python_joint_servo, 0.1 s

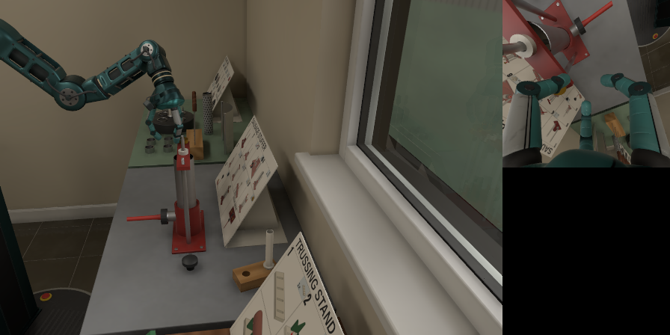R joints -14 38 84 -35 -97 -132, 594 62 291, 1 0 -100, -69 72 -1, 54, tips 0 -37 153, 30 17 153, -29 17 153. Torso joints 845. Base. Camera 964 -1065 766, -10 89 -45, 99 11 1
arm.servo_j([-0.246, 0.662, 1.469, -0.604, -1.700, -2.306])
arm.gripper.move(0.054)
arm.move_thumb(0.000, -0.037, 0.153)
arm.move_index(0.030, 0.017, 0.153)
arm.move_middle(-0.029, 0.017, 0.153)
torso.move(0.845)
base.move(0.000, 0.000, 0.000)

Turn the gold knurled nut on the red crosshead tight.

arm.servo_j([-0.292, 0.740, 1.304, -0.612, -1.651, -2.228])
arm.gripper.move(0.050)
arm.move_thumb(0.000, -0.031, 0.152)
arm.move_index(0.029, 0.017, 0.153)
